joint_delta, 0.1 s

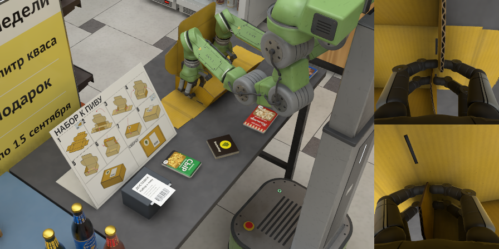R joints -12 6 22 79 132 126 70, 525 -111 -2, 11 -3 -99, 23 97 0, 0, tips 18 -21 126, 18 -5 126, -18 -2 129, -18 -18 128. L joints -11 -16 69 47 44 -125 -36, 487 115 27, 0 0 -100, 1 100 0, 0, tips 19 11 130, 18 -4 129, -18 -16 129, -18 0 127. Torso joints 707. Base. Camera -436 1265 1298, 45 -55 -70, -77 -64 0

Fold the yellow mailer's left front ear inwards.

R503501484496520473518500t500504501i500494497m500492496r500506498 L502516483492492513490500t500494497i500508495m500507497r500494497 T499
